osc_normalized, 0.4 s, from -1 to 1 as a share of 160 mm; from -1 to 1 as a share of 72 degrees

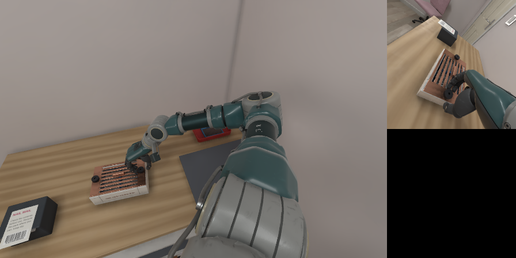R 452 -357 82, -1 -1 -100, 85 53 -1, 34, tips 15 22 125, 24 71 126, 6 71 125, -10 40 65, -22 40 58. Base. Head -64 44. Camera 87 -80 692, 31 -65 -69, -90 -43 0

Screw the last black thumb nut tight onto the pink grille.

[0.003, -0.003, -0.004, 0.006, 0.005, 0.508, 0.29, 0.000, 0.000, 0.000, 0.000, 0.000, 0.000, 0.000, 0.000, 0.000, 0.000, 0.000, 0.000, 0.000, 0.000, 0.000, 0.000, 0.000, 0.000, 0.000, 0.000]
